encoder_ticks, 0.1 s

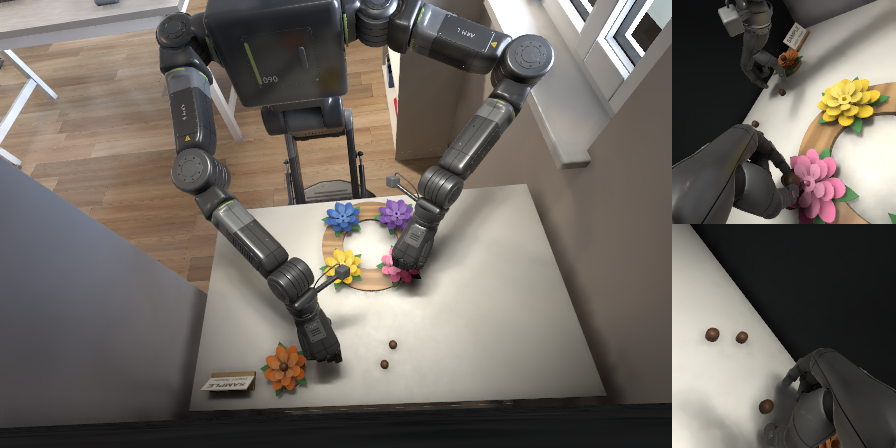R joints 72 -3 -86 39 -125 45 -149, 647 51 57, -1 -1 -100, 93 36 -1, 32, tips 15 14 124, 14 80 126, 7 44 74, -10 40 66, -21 39 59. L joints 70 63 -92 106 66 -37 14, 463 243 81, 0 1 -100, -80 60 0, 6, tips 15 -32 124, 15 -61 125, 7 -44 67, -10 -42 59, -22 -40 53. Torso joints 312. Base. Camera 786 154 868, -49 -8 -87, 4 99 -12
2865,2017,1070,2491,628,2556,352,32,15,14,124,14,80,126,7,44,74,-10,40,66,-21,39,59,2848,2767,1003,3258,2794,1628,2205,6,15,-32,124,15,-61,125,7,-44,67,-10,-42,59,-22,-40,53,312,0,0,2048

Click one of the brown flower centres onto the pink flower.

2853,1989,1072,2427,639,2524,318,32,15,15,124,15,79,126,7,44,74,-10,40,65,-21,39,59,2842,2767,998,3264,2804,1638,2177,0,16,-37,123,17,-56,124,6,-44,67,-11,-42,59,-21,-40,53,312,0,0,2048
